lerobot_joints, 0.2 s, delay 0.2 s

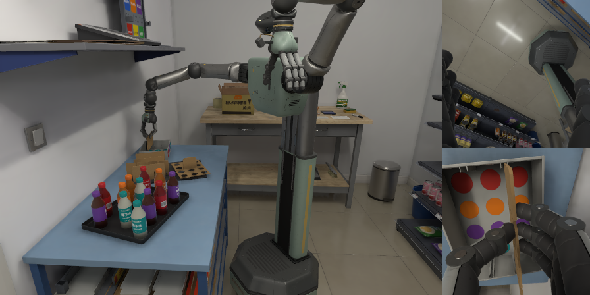R joints 96 57 -115 64 -65 11 121, 607 -530 145, 14 1 -99, 92 -37 12, 0, tips 0 -8 144, 23 6 146, 0 6 146, -23 6 146. L joints 4 146 5 101 -84 57 -165, 385 456 541, 0 0 -100, 0 -100 0, 126, tips 0 76 145, 23 -74 147, 0 -74 147, -23 -74 147. Torso joints 839. Base. Camera 948 1180 636, -42 -85 -32, -90 45 -1
{"right_j1.pos": 96.3, "right_j2.pos": 56.7, "right_j3.pos": -115.0, "right_j4.pos": 64.0, "right_j5.pos": -65.3, "right_j6.pos": 11.1, "right_j7.pos": 121.5, "right_grip.pos": 0, "right_thumb_x.pos": 0.0, "right_thumb_y.pos": -8.3, "right_thumb_z.pos": 143.9, "right_index_x.pos": 23.0, "right_index_y.pos": 6.2, "right_index_z.pos": 146.2, "right_middle_x.pos": 0.0, "right_middle_y.pos": 6.2, "right_middle_z.pos": 146.1, "right_ring_x.pos": -23.0, "right_ring_y.pos": 6.2, "right_ring_z.pos": 146.2, "left_j1.pos": 3.6, "left_j2.pos": 146.1, "left_j3.pos": 5.2, "left_j4.pos": 101.0, "left_j5.pos": -84.4, "left_j6.pos": 56.5, "left_j7.pos": -164.9, "left_grip.pos": 100, "left_thumb_x.pos": 0.0, "left_thumb_y.pos": 75.7, "left_thumb_z.pos": 144.9, "left_index_x.pos": 23.0, "left_index_y.pos": -74.1, "left_index_z.pos": 146.5, "left_middle_x.pos": 0.0, "left_middle_y.pos": -74.1, "left_middle_z.pos": 146.5, "left_ring_x.pos": -23.0, "left_ring_y.pos": -74.1, "left_ring_z.pos": 146.5, "t1.pos": 838.9, "forward.pos": 0.0, "left.pos": 0.0, "turn_left.pos": 0.0}

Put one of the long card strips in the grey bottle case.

{"right_j1.pos": 94.0, "right_j2.pos": 54.9, "right_j3.pos": -115.2, "right_j4.pos": 63.2, "right_j5.pos": -64.1, "right_j6.pos": 9.2, "right_j7.pos": 122.5, "right_grip.pos": 0, "right_thumb_x.pos": 0.0, "right_thumb_y.pos": 14.7, "right_thumb_z.pos": 130.2, "right_index_x.pos": 23.0, "right_index_y.pos": -6.8, "right_index_z.pos": 140.3, "right_middle_x.pos": 0.0, "right_middle_y.pos": -6.7, "right_middle_z.pos": 140.3, "right_ring_x.pos": -23.0, "right_ring_y.pos": -5.8, "right_ring_z.pos": 140.0, "left_j1.pos": 3.4, "left_j2.pos": 146.2, "left_j3.pos": 5.2, "left_j4.pos": 100.9, "left_j5.pos": -84.4, "left_j6.pos": 56.5, "left_j7.pos": -165.0, "left_grip.pos": 100, "left_thumb_x.pos": 0.0, "left_thumb_y.pos": 75.7, "left_thumb_z.pos": 144.9, "left_index_x.pos": 23.0, "left_index_y.pos": -74.1, "left_index_z.pos": 146.5, "left_middle_x.pos": 0.0, "left_middle_y.pos": -74.1, "left_middle_z.pos": 146.5, "left_ring_x.pos": -23.0, "left_ring_y.pos": -74.1, "left_ring_z.pos": 146.5, "t1.pos": 838.8, "forward.pos": -0.1, "left.pos": 0.0, "turn_left.pos": 0.0}
